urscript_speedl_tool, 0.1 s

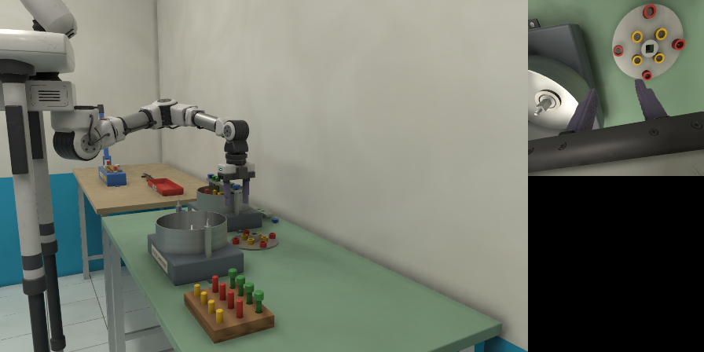R -85 311 1320, 0 100 -1, 84 0 55, 53. Base. Camera 1290, 0 17 99, 100 -1 0

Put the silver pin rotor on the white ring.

speedl(in_tool([0.049, 0.187, 0.145, -0.02, -0.01, 0.28]), a=5)
rq_move(132)
set_base([0.000, 0.000, 0.00])
